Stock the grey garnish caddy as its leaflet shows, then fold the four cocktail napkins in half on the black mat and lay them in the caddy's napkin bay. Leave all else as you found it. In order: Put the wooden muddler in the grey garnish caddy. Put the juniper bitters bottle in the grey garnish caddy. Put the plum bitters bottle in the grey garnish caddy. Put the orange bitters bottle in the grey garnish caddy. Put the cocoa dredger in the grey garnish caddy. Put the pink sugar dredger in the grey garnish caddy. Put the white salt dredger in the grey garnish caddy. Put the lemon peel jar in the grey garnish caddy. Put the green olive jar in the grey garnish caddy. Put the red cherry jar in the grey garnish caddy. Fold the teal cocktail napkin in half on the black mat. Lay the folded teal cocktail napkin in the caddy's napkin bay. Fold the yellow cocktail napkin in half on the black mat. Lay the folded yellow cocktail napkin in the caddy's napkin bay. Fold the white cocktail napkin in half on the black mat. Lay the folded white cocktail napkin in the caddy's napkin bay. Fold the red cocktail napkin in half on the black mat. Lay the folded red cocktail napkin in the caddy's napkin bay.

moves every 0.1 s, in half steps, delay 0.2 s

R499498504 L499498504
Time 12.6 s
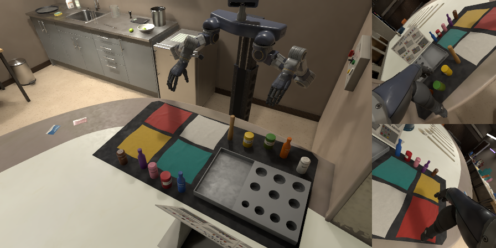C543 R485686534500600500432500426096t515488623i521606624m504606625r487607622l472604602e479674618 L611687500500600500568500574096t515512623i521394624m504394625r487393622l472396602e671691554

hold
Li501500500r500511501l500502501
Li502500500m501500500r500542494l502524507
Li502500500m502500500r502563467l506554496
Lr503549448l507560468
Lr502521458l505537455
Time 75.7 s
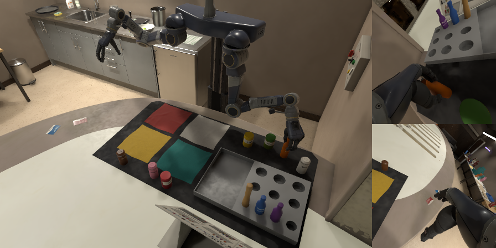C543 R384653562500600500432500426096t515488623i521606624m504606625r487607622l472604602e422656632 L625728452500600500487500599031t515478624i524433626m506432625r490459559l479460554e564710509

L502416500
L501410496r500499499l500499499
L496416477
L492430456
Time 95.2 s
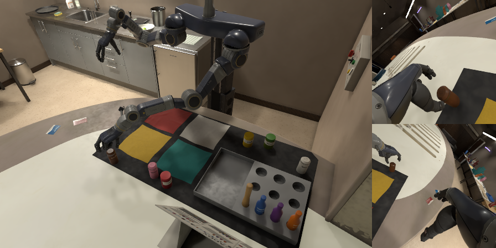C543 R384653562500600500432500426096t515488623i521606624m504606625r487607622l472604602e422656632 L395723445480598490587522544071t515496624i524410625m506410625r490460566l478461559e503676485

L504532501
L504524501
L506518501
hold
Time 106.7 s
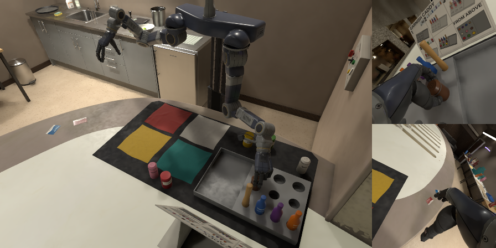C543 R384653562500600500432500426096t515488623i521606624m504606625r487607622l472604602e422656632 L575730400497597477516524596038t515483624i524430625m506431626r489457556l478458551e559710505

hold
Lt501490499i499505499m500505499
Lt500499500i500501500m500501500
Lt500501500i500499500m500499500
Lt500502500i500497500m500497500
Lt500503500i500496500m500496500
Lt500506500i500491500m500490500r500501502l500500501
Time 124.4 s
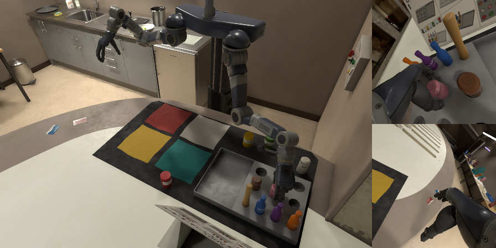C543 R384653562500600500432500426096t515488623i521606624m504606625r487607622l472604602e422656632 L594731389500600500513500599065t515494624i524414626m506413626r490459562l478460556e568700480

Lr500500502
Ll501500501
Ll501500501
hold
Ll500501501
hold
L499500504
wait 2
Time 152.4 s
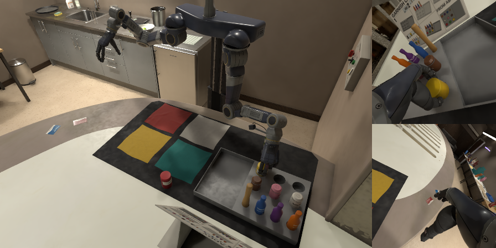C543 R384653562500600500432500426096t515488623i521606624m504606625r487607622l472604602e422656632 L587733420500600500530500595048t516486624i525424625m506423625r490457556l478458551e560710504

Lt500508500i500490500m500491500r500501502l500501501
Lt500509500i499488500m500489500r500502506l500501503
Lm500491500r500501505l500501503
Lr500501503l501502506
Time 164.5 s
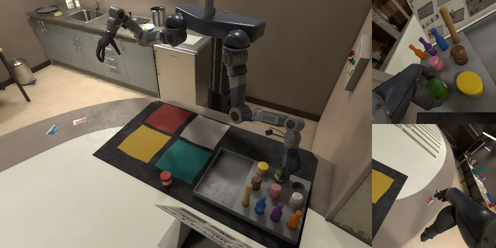C543 R384653562500600500432500426096t515488623i521606624m504606625r487607622l472604602e422656632 L606730410500600499518501598045t515486625i524426626m506426626r490457556l478458551e567705489

L500510502
L502510502
L502508502
L502508502
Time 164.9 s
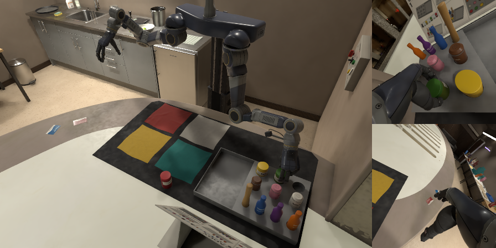C543 R384653562500600500432500426096t515488623i521606624m504606625r487607622l472604602e422656632 L606732410500600499518501598045t515486625i524426626m506426626r490457556l478458551e567705490

L502498500
hold
hold
hold
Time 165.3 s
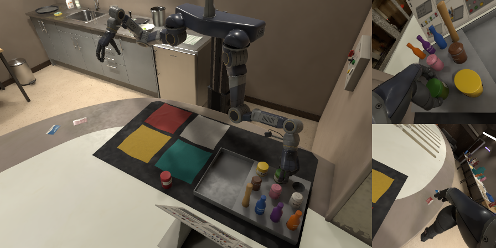C543 R384653562500600500432500426096t515488623i521606624m504606625r487607622l472604602e422656632 L606732410500600499518501598045t515486624i524426626m506426626r490457556l478458551e567705490

L502500502
hold
Lt501484498i499509499m500507498
Lt500494500i500503500m500503500
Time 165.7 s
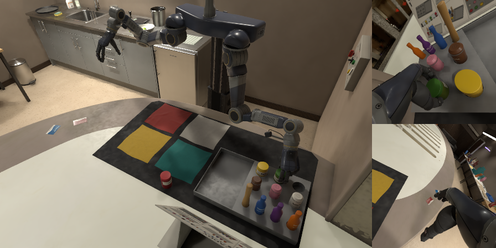C543 R384653562500600500432500426096t515488623i521606624m504606625r487607622l472604602e422656632 L606732410500600499518501598045t515486624i524426626m506426626r490457556l478458551e567705490

Lt500501500i500499500m500499500
Lt500502500i500498500m500498500
Lt500503500i500497500m500497500
Lt500504500i500496500m500496500
Lt500510499i500487499m500487499r500502503l500501501
Li500487499m500487499l501502505
Lt500505500r500502506l500501504
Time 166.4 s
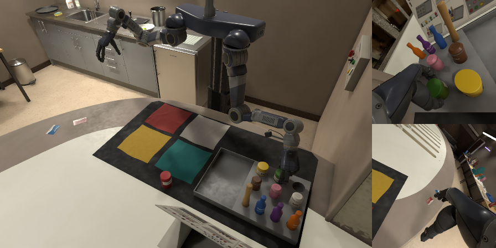C543 R384653562500600500432500426096t515488623i521606624m504606625r487607622l472604602e422656632 L606732410500600499518501598055t515491625i524421626m506421626r490457556l478458551e567705490

Lt500501500l500501503
Ll500500502
Lt500499500r500500502
Lr500500502l501500502
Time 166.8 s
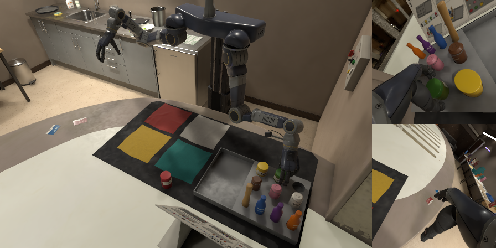C543 R384653562500600500432500426096t515488623i521606624m504606625r487607622l472604602e422656632 L606732410500600499518501598073t515497624i524410625m506409625r490459563l478460557e567705490

Lr500500502
Lr500500502l500500502
L502498502t500503500i500497500m500497500r500500502
L502484502t500504500i500496500m500496500
L502464502
L502444500
L502430500
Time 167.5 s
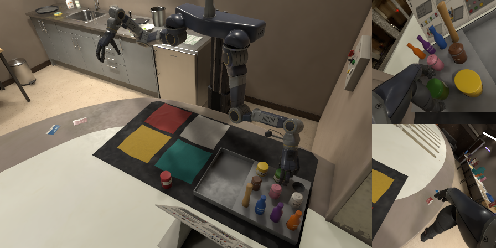C543 R384653562500600500432500426096t515488623i521606624m504606625r487607622l472604602e422656632 L606730410500600499518501598079t515500624i524406625m506406625r490459566l478460559e567705489

L502422502
L496424501502502500500
L473438501502504500500
L449454501500506500500
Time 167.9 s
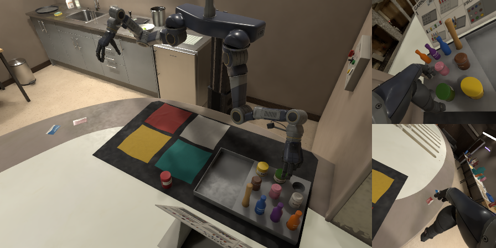C543 R384653562500600500432500426096t515488623i521606624m504606625r487607622l472604602e422656632 L606717410500600499518501598081t515501624i524406625m506405625r490459566l478460559e569702485

L425476500500508500500
L408492501500510502500
L402498502500510502500
L402500502502510500500
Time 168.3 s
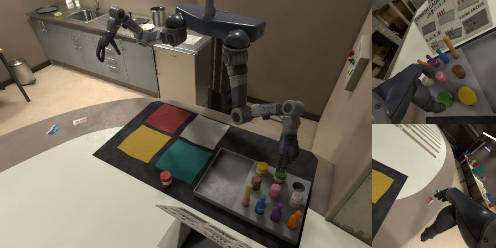C543 R384653562500600500432500426096t515488623i521606624m504606625r487607622l472604602e422656632 L595707409500600499522500598081t515501624i524406625m506405625r490459566l478460559e567701482

L402500500502510500500
L402500500500510502500
L402500500500510502500
L402500500500510500500
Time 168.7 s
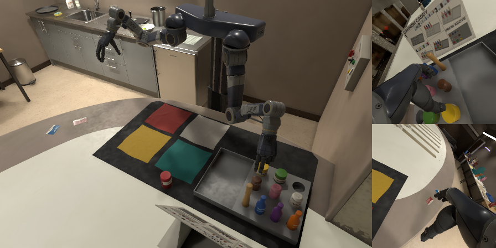C543 R384653562500600500432500426096t515488623i521606624m504606625r487607622l472604602e422656632 L571707409500600500530500595081t515501624i524406625m506405625r490459566l478460559e560705488

L402500500500510500500
L402498502500510500500
L402498502500510502500
L402500500500510502500
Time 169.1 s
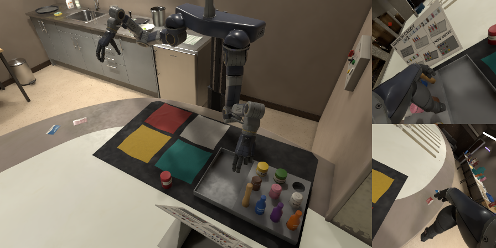C543 R384653562500600500432500426096t515488623i521606624m504606625r487607622l472604602e422656632 L551707409500600500536500593081t515501624i524406625m506405625r490459566l478460559e556705489

L402500500500512500500
L402498500500512500500
L402498500500510502500
L402500500500510502500
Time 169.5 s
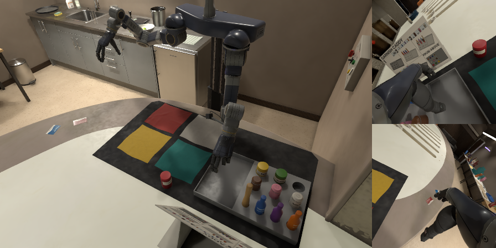C543 R384653562500600500432500426096t515488623i521606624m504606625r487607622l472604602e422656632 L529707409500600500544500590081t515501624i524406625m506405625r490459566l478460559e552705489

L402500500500510500500
L404500500500510500500
L404498500498510502500
L402498500500510502500
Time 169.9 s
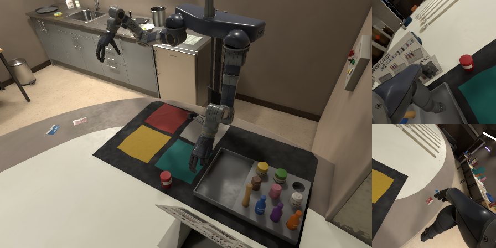C543 R384653562500600500432500426096t515488623i521606624m504606625r487607622l472604602e422656632 L507707409500600501551499586081t515501624i524406625m506405625r490459566l478460559e546703486

L406498501500510500500
L413500500500510500500
L427502500500508502500
L441506501498506502500
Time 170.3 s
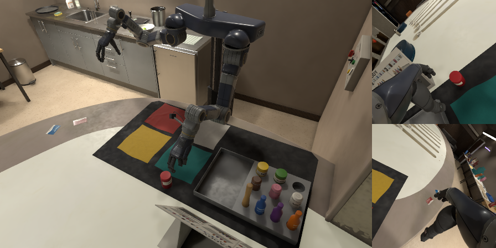C543 R384653562500600500432500426096t515488623i521606624m504606625r487607622l472604602e422656632 L485707409500600501557499582081t515501624i524406625m506405625r490459566l478460559e539699481

L463520501498504502500
L482534501500502502500
L496542499
L502542500
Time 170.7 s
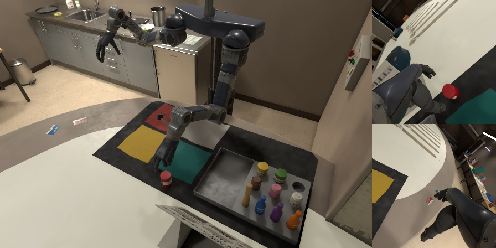C543 R384653562500600500432500426096t515488623i521606624m504606625r487607622l472604602e423656632 L472709409500600500561500579081t515501624i524406625m506405625r490459566l478460559e534696479

L504544501
L504542501
L504544501
L504544501
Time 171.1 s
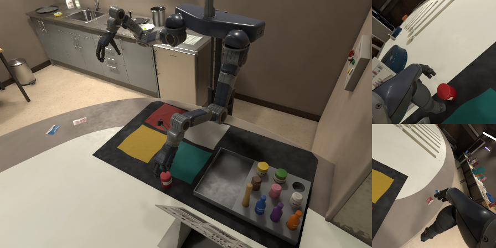C543 R384653562500600500432500426096t515488623i521606624m504606625r487607622l472604602e423656632 L471718409500600500561500579081t515501624i524406625m506405625r490459566l478460559e535698482

L504544501
L504542501
L502532500
L502524500
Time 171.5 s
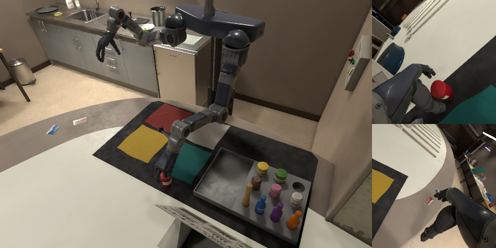C543 R384653562500600500432500426096t515488623i521606624m504606625r487607622l472604602e422656632 L471730409500600500561500579081t515501624i524406625m506405625r490459566l478460559e537700485

L502512500
hold
L504498501
hold
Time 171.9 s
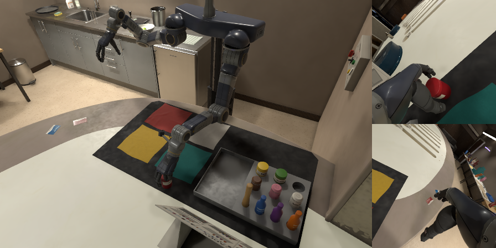C543 R384653562500600500432500426096t515488623i521606624m504606625r487607622l472604602e422656632 L471734409500600500561500579081t515501624i524406625m506405625r490459566l478460559e538701486

hold
hold
L502498498
hold
L504498499
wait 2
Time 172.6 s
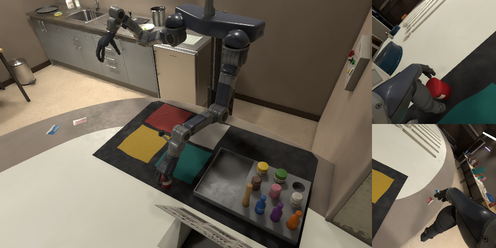C543 R384653562500600500432500426096t515488623i521606624m504606625r487607622l472604602e422656632 L471734409500600500561500579081t515501624i524406625m506405625r490459566l478460559e538701486

hold
Lt500494500i500507500m500505500
L502500500
Lt500494500i500507500m500505500
Lt500494500i500506500m500505500
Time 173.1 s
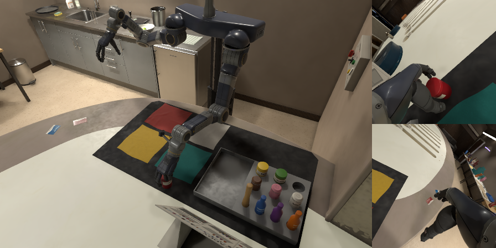C543 R384653562500600500432500426096t515488623i521606624m504606625r487607622l472604602e422656632 L471734409500600500561500579074t515498624i524410625m506408625r490459566l478460559e538701486

Lt500494500i500506500m500505500
Lt500495500i500506500m500505500
Lt500495500i500506500m500505500
Lt500496500i500505500m500505500
